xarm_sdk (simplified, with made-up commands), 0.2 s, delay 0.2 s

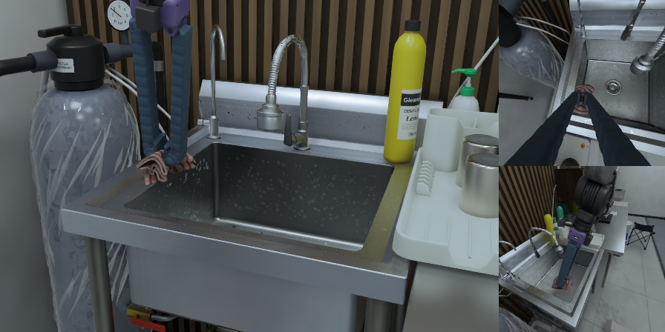R 637 -89 314, 29 19 -94, 6 -98 -18, 7. Camera -205 -586 658, 87 34 -36, 37 -93 0
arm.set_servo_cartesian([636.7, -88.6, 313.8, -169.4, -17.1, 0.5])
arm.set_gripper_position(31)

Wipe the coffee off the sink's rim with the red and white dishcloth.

arm.set_servo_cartesian([631.4, -100.5, 315.4, -169.8, -16.6, 0.7])
arm.set_gripper_position(21)
